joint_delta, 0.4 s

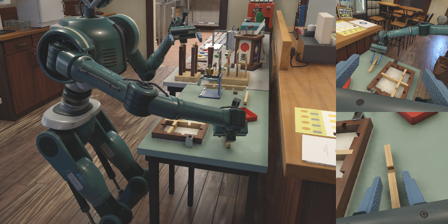R joints 74 18 -93 47 -41 67 -94, 558 -19 27, -19 77 -61, 97 25 2, 36. L joints 4 43 42 127 -60 87 -35, 334 275 309, 39 -90 -21, -92 -38 -8, 110. Torso joints 350. Base. Camera 654 -1129 552, -26 89 -37, 96 28 0

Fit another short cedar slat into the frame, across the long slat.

R500500500500500500500464
